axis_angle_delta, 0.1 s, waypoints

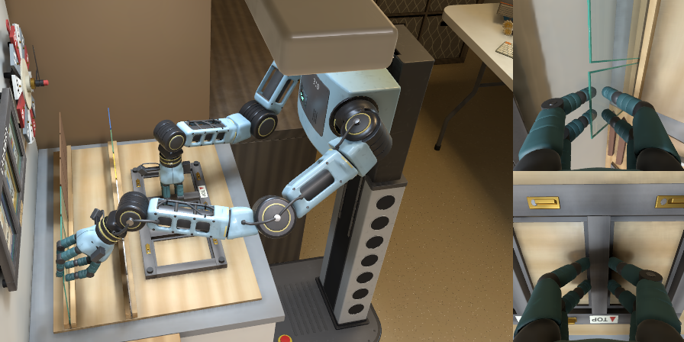R 480 -57 28, 0 0 -100, 0 -100 0, 21, tips 19 -17 131, 19 20 131, -19 20 131, -19 -17 131. L 763 264 153, 73 -1 -69, -69 1 -73, 6, tips 19 12 130, 19 -11 130, -19 -10 130, -19 12 130. Base. Camera 628 1214 1233, -22 -72 -65, -97 24 6

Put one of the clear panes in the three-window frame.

right position: 0.1 -0.1 0.7; rotation: 0.78 0.55 0.28 0.5; gripper: 2.7; thumb: 0.0 -0.4 0.0; index: 0.0 0.4 0.0; middle: 0.0 0.4 0.0; ring: 0.0 -0.4 0.0
left position: -1.9 0.0 1.3; rotation: -0.05 1.00 0.00 3.9; gripper: 0.0; thumb: 0.0 -0.9 -0.4; index: 0.0 0.8 -0.3; middle: 0.0 1.0 -0.5; ring: 0.0 -1.2 -0.5
base: 0.0 0.0 0.0
